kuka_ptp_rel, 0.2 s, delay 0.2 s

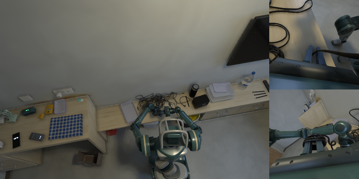R joints 27 23 -32 112 98 -57 -28, 401 42 240, 0 99 -10, 93 -4 -36, 14. L joints 48 17 -57 70 87 -79 -77, 462 -13 16, -27 -62 -74, -91 40 0, 14. Torso joints 81. Base. Camera -318 226 1998, 51 2 -86, -8 -99 -7

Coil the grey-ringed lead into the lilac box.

R: PTP_REL {A1 0.29, A2 -0.54, A3 0.23, A4 -1.14, A5 -19.78, A6 6.29, A7 7.80}
R: GRIP(0.3)
L: PTP_REL {A1 -2.28, A2 2.18, A3 0.63, A4 5.04, A5 -2.64, A6 4.11, A7 7.23}
L: GRIP(13.5)
